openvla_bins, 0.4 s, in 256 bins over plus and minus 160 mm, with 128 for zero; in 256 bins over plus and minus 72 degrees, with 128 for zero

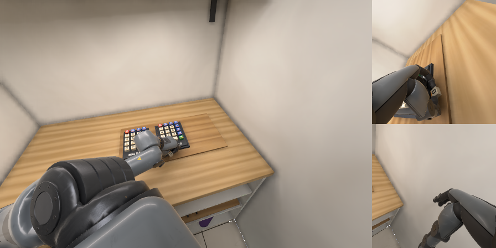R 340 60 232, 0 74 67, 77 -43 48, 96, tips 17 -13 122, 29 106 123, 6 107 125, -18 107 121. L -81 148 721, -11 62 78, -75 46 -47, 8, tips 17 -28 108, 25 -63 109, 6 -43 75, -13 -40 67. Base. Head 50 42. Camera 608, 0 -75 -67

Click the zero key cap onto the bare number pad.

128 128 128 128 128 128 255 128 128 128 128 128 128 128 128 128 128 128 128 128 124 124 128 127 127 0 130 109 120 127 143 119 128 128 125 128 128 124 128 128 128 128 128
